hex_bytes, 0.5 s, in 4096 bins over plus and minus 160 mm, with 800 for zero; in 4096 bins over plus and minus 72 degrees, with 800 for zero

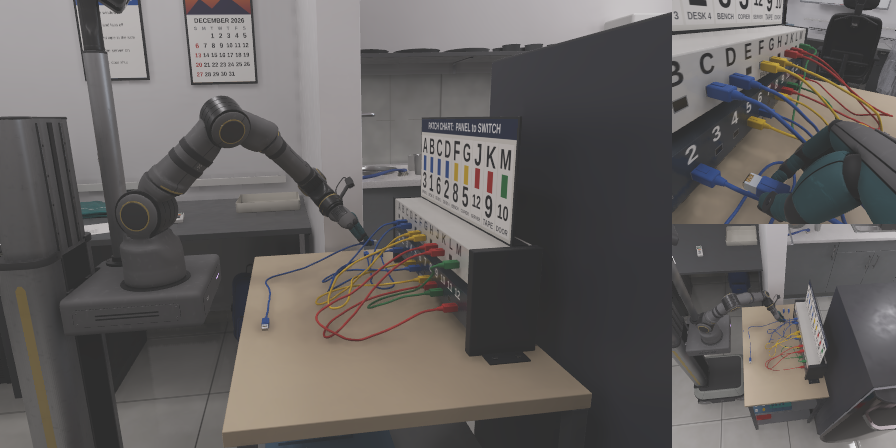R 70 304 1086, 62 78 7, 12 0 -99, 4, tips 14 28 104, 13 51 105, 6 38 54. Base. Camera 394, -1 23 97, 100 3 0

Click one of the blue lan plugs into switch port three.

8C197D9B0800800800FFF7F680A8007FD7F68008008007F1800800800
